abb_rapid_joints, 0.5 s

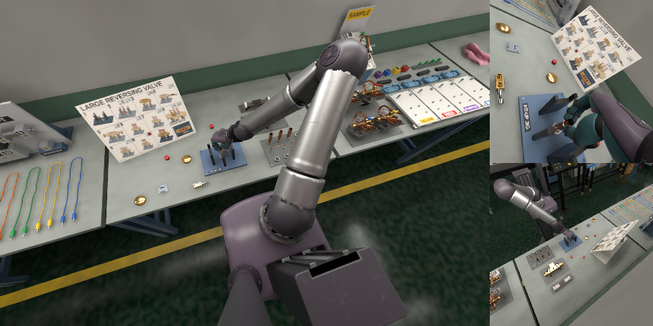R joints 37 55 45 122 20 -11 -80, 467 106 91, 2 1 -100, 71 70 2, 7, tips 16 36 124, 24 57 125, 6 59 125, -10 43 56, -22 42 51. Torso joints 813. Base. Camera 3 134 823, 44 -14 -89, -30 -95 0
MoveAbsJ [37.4,54.9,45.4,121.9,20.1,-10.6,-79.9], vmax, fine, tool0;
g_MoveTo 7.0;
Set_thumb [16.1,36.1,123.8];
Set_index [24.3,57.5,125.2];
Set_middle [6.4,58.9,125.0];
Set_ring [-10.4,42.9,55.7];
Set_little [-22.1,42.1,50.7];
Set_torso [813.0];
Set_base [0.0,0.0,0.0];

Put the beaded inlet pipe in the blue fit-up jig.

MoveAbsJ [37.1,57.4,44.9,121.4,18.9,-12.0,-80.3], vmax, fine, tool0;
g_MoveTo 0.0;
Set_thumb [17.1,44.0,120.9];
Set_index [23.1,53.6,123.4];
Set_middle [6.0,54.0,123.0];
Set_ring [-10.6,42.8,55.5];
Set_little [-21.7,42.1,50.5];
Set_base [-0.2,0.2,0.0];
